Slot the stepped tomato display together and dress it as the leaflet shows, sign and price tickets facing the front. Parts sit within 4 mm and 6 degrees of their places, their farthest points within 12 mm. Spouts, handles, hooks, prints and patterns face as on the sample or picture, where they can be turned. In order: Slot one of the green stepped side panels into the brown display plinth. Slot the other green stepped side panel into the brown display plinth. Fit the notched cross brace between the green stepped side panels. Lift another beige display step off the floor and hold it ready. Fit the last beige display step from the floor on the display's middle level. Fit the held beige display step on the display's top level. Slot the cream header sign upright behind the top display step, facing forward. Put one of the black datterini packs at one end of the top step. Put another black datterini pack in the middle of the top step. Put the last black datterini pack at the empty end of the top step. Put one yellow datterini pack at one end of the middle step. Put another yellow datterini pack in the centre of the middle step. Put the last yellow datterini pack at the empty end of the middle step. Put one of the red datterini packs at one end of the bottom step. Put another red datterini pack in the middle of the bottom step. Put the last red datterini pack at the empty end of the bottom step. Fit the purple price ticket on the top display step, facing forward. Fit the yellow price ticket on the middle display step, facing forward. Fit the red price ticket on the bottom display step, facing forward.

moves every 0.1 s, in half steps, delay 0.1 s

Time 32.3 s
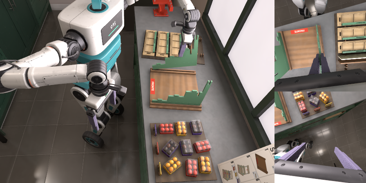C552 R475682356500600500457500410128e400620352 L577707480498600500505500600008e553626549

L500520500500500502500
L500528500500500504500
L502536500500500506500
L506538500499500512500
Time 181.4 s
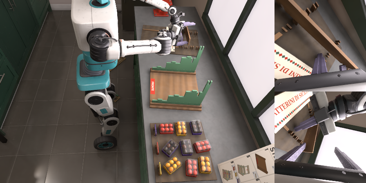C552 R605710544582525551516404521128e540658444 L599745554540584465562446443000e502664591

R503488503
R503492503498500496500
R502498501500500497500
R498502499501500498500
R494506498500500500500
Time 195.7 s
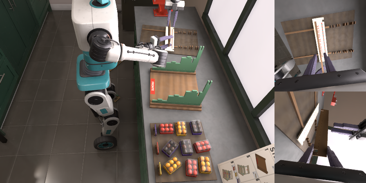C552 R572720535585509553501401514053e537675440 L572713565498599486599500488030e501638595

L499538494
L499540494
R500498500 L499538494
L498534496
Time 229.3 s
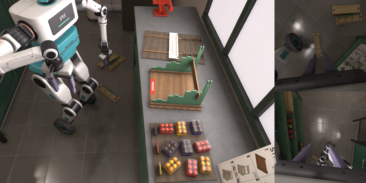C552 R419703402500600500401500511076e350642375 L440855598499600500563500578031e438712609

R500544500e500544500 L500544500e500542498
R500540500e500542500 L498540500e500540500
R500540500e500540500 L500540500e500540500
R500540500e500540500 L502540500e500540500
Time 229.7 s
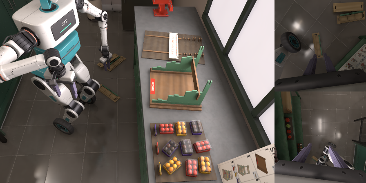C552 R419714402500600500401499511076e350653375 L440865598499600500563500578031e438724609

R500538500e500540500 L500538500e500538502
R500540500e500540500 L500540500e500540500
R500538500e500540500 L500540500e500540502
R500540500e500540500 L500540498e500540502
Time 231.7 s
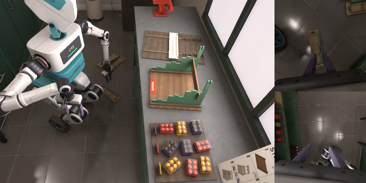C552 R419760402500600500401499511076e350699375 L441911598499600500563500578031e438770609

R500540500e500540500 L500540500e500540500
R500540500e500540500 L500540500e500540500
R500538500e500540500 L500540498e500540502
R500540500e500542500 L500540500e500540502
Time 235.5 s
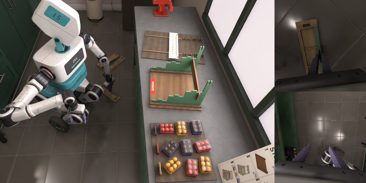C552 R419781402499600500401499511076e350721375 L442950597500600500563500578014e434809583

R500480500e500478500 L500478502e500478500
R500474500e500474500 L498472500e500472500
R500468500e500466500 L500466498e502464502
R500462500e500462500 L500460500e505458507
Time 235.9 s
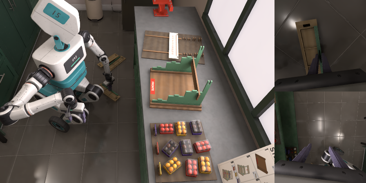C552 R419775402500600500401500511076e350715375 L442945597500600500563500578014e434803584

R500456500e500460500 L500454500e512450515
R500450500e500458500 L500448500e517442528
R500452500e500458500 L500450500e512448521
R500460500e500460500 L500458500e502458502
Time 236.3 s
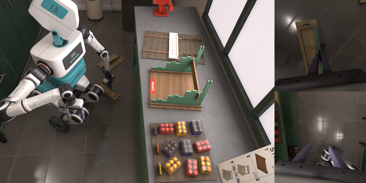C552 R419765402500600500401500511076e350706376 L442934597500600500563500578014e437791588

R500462500e500460500 L500460500e500460500
R500462500e500460500 L500458500e502458504
R500460500e500460500 L500458500e502458502
R500462500e500460500 L500462500e498462496
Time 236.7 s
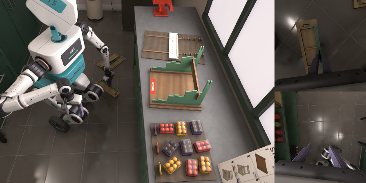C552 R419756402500600500401500511076e350697376 L442925597500600500563500578014e437782588

R500462500e500462500 L500460498e500460500
R500462500e500462500 L498460500e500460498
R500460500e500460500 L500458500e500458500
R500456500e500458500 L500456498e502456504
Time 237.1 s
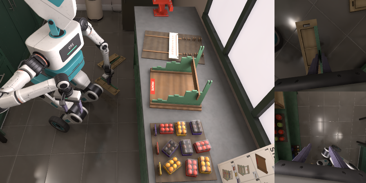C552 R419747402500600500401499511076e350688376 L442917597500600500563500578014e437773588

R500458500e500458500 L498458500e500458500
R500458500e500458500 L500458502e502458502
R500460500e500458500 L500458500e502458502
R500462500e500460500 L502460500e500460498
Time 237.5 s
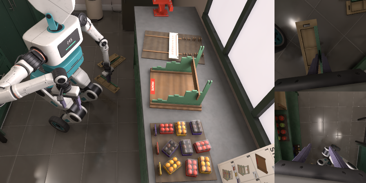C552 R419737402500600500401500511076e350679376 L441907597500600500563500578014e437764588

R500462500e500460500 L500462500e498462496
R500462500e498462500 L500462500e500462498
R500462500e500462500 L498462500e500462500
R500462500e500462500 L500460498e500460500
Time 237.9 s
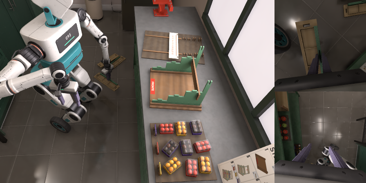C552 R419729402500600500401500511076e350670376 L442899597500600500562500578014e437756588

R500460500e500460500 L500458500e502458502
R500460500e498460500 L500460500e502460500
R500462500e498462500 L500462500e500462498
R500462500e500462500 L500460498e502460502
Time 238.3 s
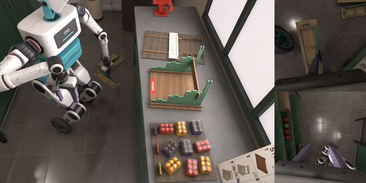C552 R419720402500600500401500511076e350661376 L442890597500600500562500578014e437747587

R500462500e500462500 L500460500e500460500
R500462500e500460500 L500460500e500460498
R500462500e498460500 L500460500e500460498
R500458500e500460500 L500458500e502458504
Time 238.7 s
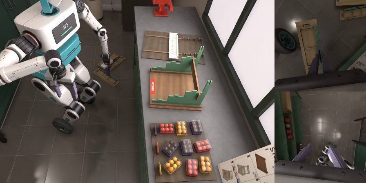C552 R419712402500600500401499511076e350652376 L442881597500600500562500578014e437738587

R500458500e500460500 L500460500e502458502
R500460500e500460500 L500460500e502460502
R500462498e500462500 L500460498e502460502
R500464498e498462500 L500460502e500462498
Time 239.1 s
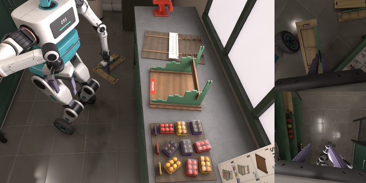C552 R419702402500600500401500511076e350643376 L442872597500600500563500578014e437729588

R500462500e498460500 L500460502e500460498
R500458500e500460500 L500458498e502458502
R500462500e500460500 L500462498e498462496
R500468500e498462500 L500468500e492470485
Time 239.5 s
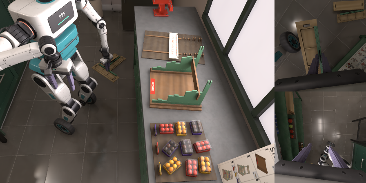C552 R419694402500600500401500511076e350634376 L442863597500600500562500578014e436720587

R500474500e498466500 L500474500e483480474
R500480500e498476500 L500480502e488484483
R500488500e500488500 L500488500e495490493
L498494500e500496500
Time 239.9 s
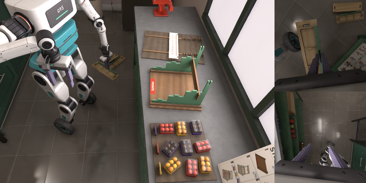C552 R419689402500600500401500511076e350629375 L442858597500600500562500578014e434717583

Le502498502
hold
hold
hold
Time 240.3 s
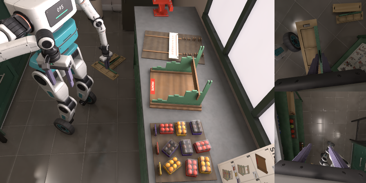C552 R419688402500600500401499511076e350629375 L441858597500600500562500578014e434716583

L498494500494500499500
L498486498486498499500
L498474496474496497500
L499462492464494496500
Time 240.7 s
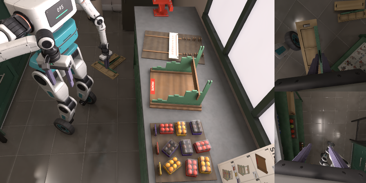C552 R419688402500600500401500511076e350629375 L441855596501599490561507579014e434714590

L503446494464490496500
L507434495470484495500
L512424497480476496500
L518420498490468497500
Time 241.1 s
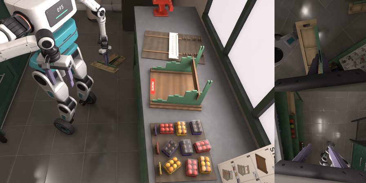C552 R419688402500600500401500511076e350629375 L443841595508595469552522583014e437702607

L520424500500460500500
L514430497504454504500e485430569
L510448497503464506500e479452548
L506468497501476506500e479474528
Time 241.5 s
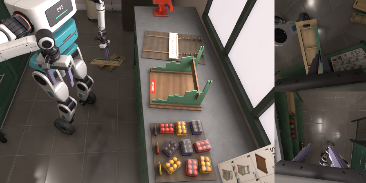C552 R419688402500600500401499511076e350629375 L446827596515596476524520595014e434687622

L504480496500482504500e490484515
L503482494502482504500e505482509
L504482496502482504500e522482502
L502480498504482504500e532480497
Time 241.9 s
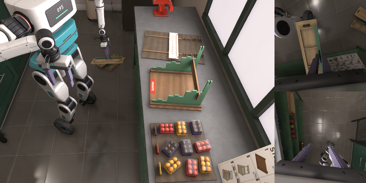C552 R419688402500600500401500511076e350629375 L447823595515597479510520597014e435684624

L504480500504482504500
L504474502503470508500
L508462501505456513500
L510456501508446515500
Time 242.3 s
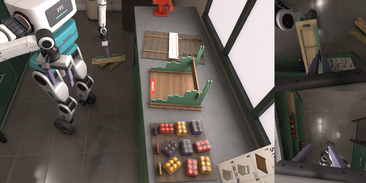C552 R419688402500600500401500511076e350629375 L448816595513598485486517598014e442677623

L512454497508438517500
L513454491504432515500
L518460484503430512500
L520464480503430510500
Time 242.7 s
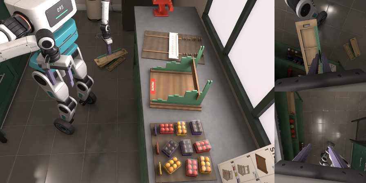C552 R419688402500600500401500511076e350629375 L452807594507600495439508579014e448669623

L523466476503430510500
L525466470501432508500
L524462460501440506500
L526456448501450506500
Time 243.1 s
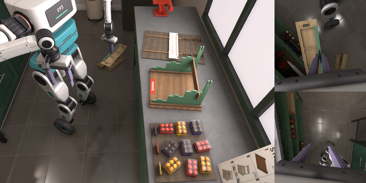C552 R419688402500600500401499511076e350629375 L457799587502600500408502538014e449666623

L529448431502464504500
L533442415500478502500
L534438405498484500500e526502479
L535436401498488500500e535504470
